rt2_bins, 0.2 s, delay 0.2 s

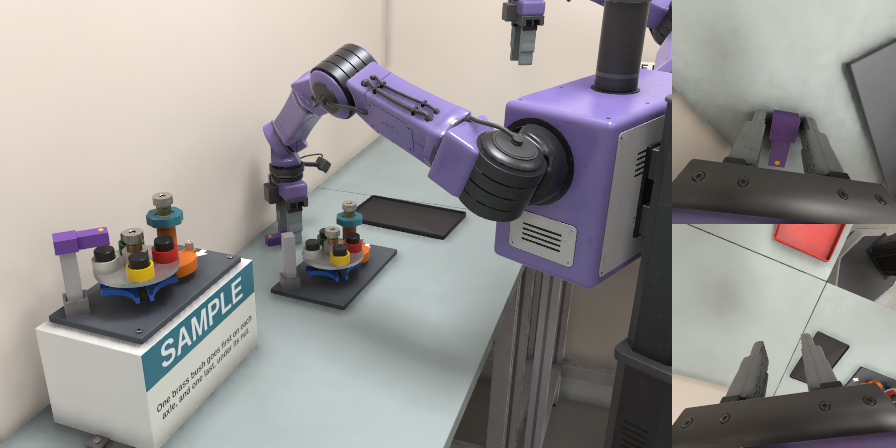R 449 -350 325, 0 0 -100, -82 57 0, 40. L 623 170 15, 0 0 -100, -95 30 0, 42. Base. Camera -473 1036 653, 68 -61 -41, -68 -74 -1

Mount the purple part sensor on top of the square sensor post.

0 128 128 128 128 128 128 147 128 129 135 128 128 126 208 128 128 128
